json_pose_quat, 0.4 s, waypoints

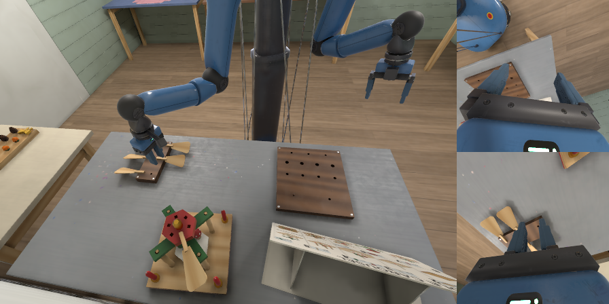R 312 -557 150, -1 -3 -100, 79 -61 1, 27. L 310 287 233, 19 6 -98, 73 66 18, 94. Base. Camera 845 -347 721, -65 6 -76, 19 98 -8
{"right": {"position": [0.312, -0.557, 0.150], "rotation": [0.009, 0.898, 0.440, -0.012], "gripper": 0.027}, "left": {"position": [0.310, 0.287, 0.233], "rotation": [0.073, 0.409, 0.907, 0.065], "gripper": 0.094}, "base": [0.000, 0.000, 0.000]}

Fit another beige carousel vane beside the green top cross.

{"right": {"position": [0.194, -0.589, 0.052], "rotation": [0.011, 0.822, 0.569, -0.013]}}
